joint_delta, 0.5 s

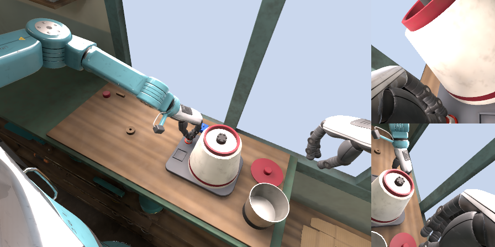R joints 97 63 -71 88 108 -77 -31, 526 -320 295, 0 0 -100, 55 83 0, 7, tips 15 36 125, 24 57 126, 7 58 125. L joints 90 22 -105 91 50 -43 52, 543 4 69, 3 -3 -100, -79 61 -4, 0, tips 15 -42 124, 24 -50 125, 7 -50 125. Torso joints 296. Base. Camera 165 -236 657, 53 37 -76, 63 -78 7

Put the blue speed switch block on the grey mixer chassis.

Rt500500500i500500500m500500500 L513504506511514490495500t501490496i499505498m499504498 B500500500
